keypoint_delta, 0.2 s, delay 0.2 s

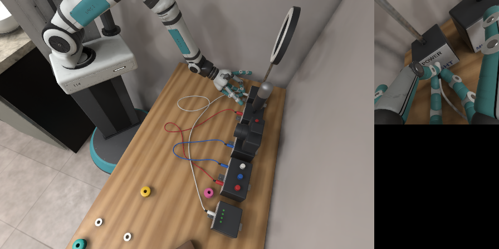R 257 667 602, 86 39 -33, -36 92 14, 6, tips 0 -5 144, 100 -32 139, 10 10 146, -9 10 146, -100 -32 139. Camera 719, -1 85 53, 100 1 0

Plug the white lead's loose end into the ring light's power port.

R509498497498502500503491498t500500500i500500500m495496498r504497498l499500499
